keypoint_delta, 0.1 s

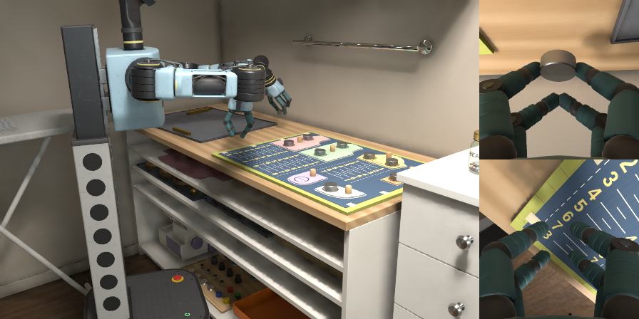R -20 419 1616, -11 99 2, 98 12 -17, 22, tips 19 -19 131, 19 19 131, -19 19 131, -19 -19 131. L 176 410 1974, 45 85 26, -49 0 87, 30, tips 19 22 130, 19 -24 131, -19 -5 125, -19 5 126. Base. Camera 506, -1 31 95, 100 4 0

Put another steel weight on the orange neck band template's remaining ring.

R500500499496499501504500500t500500500i500500500m500500500r500499500 L500499499507500487493500513t500476490i500539480m500517490r500483490 B514449464
